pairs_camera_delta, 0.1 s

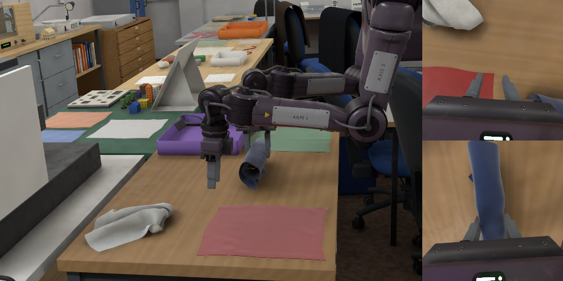R 134 37 1761, 7 96 28, 98 -1 -21, 43. L 6 100 1555, -2 95 30, 20 -29 93, 40. Base. Camera 618, -7 -95 -29

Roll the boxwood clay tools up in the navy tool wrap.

R: position x=-13 y=+4 z=+6 rotation rx=+0.0 ry=+0.0 rz=+0.1 grip=-4 | L: position x=+0 y=+0 z=+0 | base forward=+0 left=+0 turn_left=+0.0
